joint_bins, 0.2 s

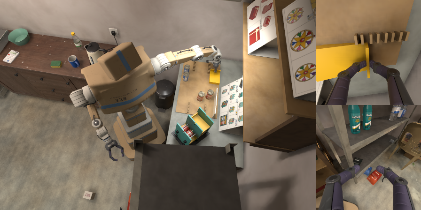R joints -34 -2 5 112 -12 -19 84, 333 -251 843, 85 11 -52, 17 -98 6, 40, tips 0 -29 146, 0 28 147. L joints -7 80 -97 25 22 39 69, 24 847 866, 6 21 -97, -77 63 9, 0, tips 0 7 145, 0 -9 146. Torso joints 594. Base. Camera 717 -102 2306, -39 19 -90, 47 88 -1

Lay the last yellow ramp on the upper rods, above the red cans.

128 128 128 128 128 128 128 81 128 128 128 128 128 128 128 128 128 128 128 128 128 0 128 126 125 128 131 124 128 128 128 128
